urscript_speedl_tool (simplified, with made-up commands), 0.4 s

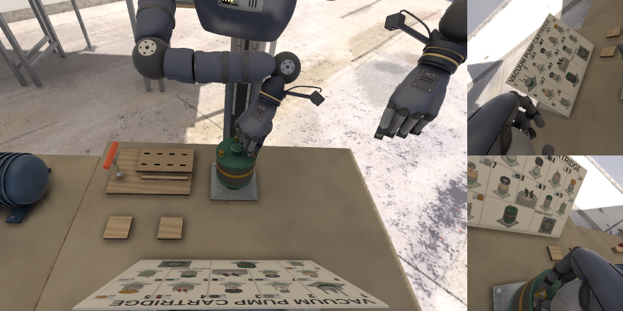R 84 495 450, -2 100 -3, -61 -3 -79, 1, tips 15 35 124, 16 58 125, 7 45 63, -10 42 56, -22 41 51. L 325 340 382, -1 100 -1, 62 1 78, 15, tips 17 -26 106, 17 -68 108, 7 -44 74, -10 -40 66, -21 -39 59. Base. Camera 1490, 5 75 66, 100 -6 0

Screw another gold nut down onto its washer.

right: speedl(in_tool([-0.001, 0.001, 0.000, 0.00, 0.01, -0.30]), a=5)
right: rq_move(243)
right: set_thumb([-0.004, -0.042, 0.012])
right: set_index([-0.008, 0.044, 0.014])
right: set_middle([0.000, 0.000, 0.000])
right: set_ring([0.001, -0.002, 0.001])
right: set_little([0.000, 0.000, 0.000])
left: speedl(in_tool([0.000, 0.000, 0.000, 0.00, 0.00, 0.00]), a=5)
left: rq_move(215)
left: set_thumb([0.000, 0.000, 0.000])
left: set_index([0.000, 0.000, 0.000])
left: set_middle([0.000, 0.000, 0.000])
left: set_ring([0.000, 0.000, 0.000])
left: set_little([0.000, 0.000, 0.000])
set_base([0.000, 0.000, 0.000])
